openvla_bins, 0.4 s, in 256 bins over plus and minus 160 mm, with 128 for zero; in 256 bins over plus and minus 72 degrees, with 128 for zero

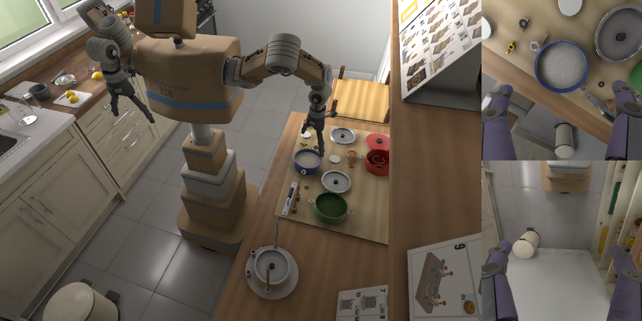R -373 -154 940, 7 67 74, 94 20 -27, 126, tips 0 -74 146, 0 74 147. L 296 -77 1126, 7 67 74, 34 68 -65, 126, tips 0 75 146, 0 -74 147. Base. Camera 957, -7 -67 -74

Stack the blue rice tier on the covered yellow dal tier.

128 128 128 128 128 128 255 128 128 128 128 128 128 131 153 155 128 127 127 255 128 128 128 128 128 128 128 128 128
